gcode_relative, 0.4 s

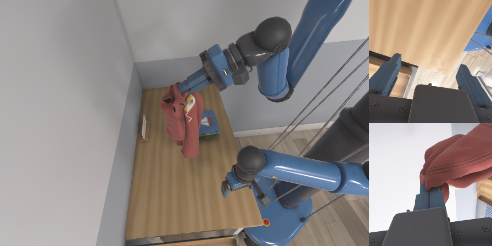R 540 -25 532, 87 -1 -49, -49 1 -87, 5. L 383 121 153, 0 0 -100, -99 -16 0, 94. Base. Camera 563 336 815, -2 -65 -76, -99 11 -6

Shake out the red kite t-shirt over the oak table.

T1 G91 G1 X0.0 Y0.0 Z0.0 A0.0 B0.0 C0.0 S4.0
